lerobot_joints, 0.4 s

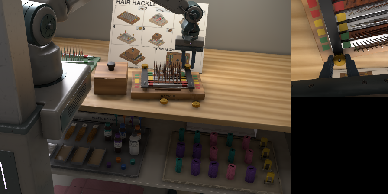R joints 16 77 -52 69 61 62 -74, 541 -423 67, 0 0 -100, -3 100 0, 26. Torso joints 584. Base. Camera -883 -465 716, 86 13 -49, 16 -99 2
{"j1.pos": 15.6, "j2.pos": 76.8, "j3.pos": -52.4, "j4.pos": 68.8, "j5.pos": 61.1, "j6.pos": 61.8, "j7.pos": -74.2, "grip.pos": 23, "t1.pos": 584.4, "forward.pos": 0.0, "left.pos": 0.0, "turn_left.pos": 0.0}

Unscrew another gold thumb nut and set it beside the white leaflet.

{"j1.pos": 18.9, "j2.pos": 73.2, "j3.pos": -44.2, "j4.pos": 69.1, "j5.pos": 52.4, "j6.pos": 57.5, "j7.pos": -127.7, "grip.pos": 0, "t1.pos": 584.9, "forward.pos": 0.0, "left.pos": 0.0, "turn_left.pos": 0.0}
